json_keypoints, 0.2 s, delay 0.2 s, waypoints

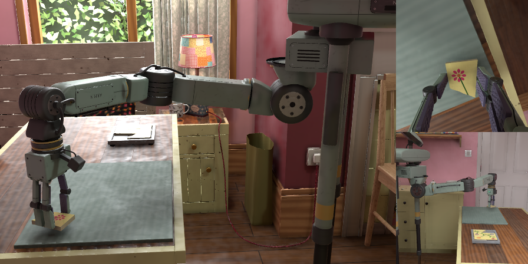R 647 488 809, 1 0 -100, 7 100 0, 53. Base. Camera 37 1240 1279, 33 -90 -30, -94 -34 -1
{"arm": {"points": [645.7, 488.5, 929.4, 644.0, 451.7, 809.5, 649.0, 524.7, 809.3]}, "base": [0.0, 0.0, 0.000]}

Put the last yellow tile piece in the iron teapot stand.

{"arm": {"points": [651.9, 471.3, 945.5, 650.2, 438.1, 825.5, 655.0, 504.3, 825.5]}, "base": [-0.3, -0.4, 0.000]}
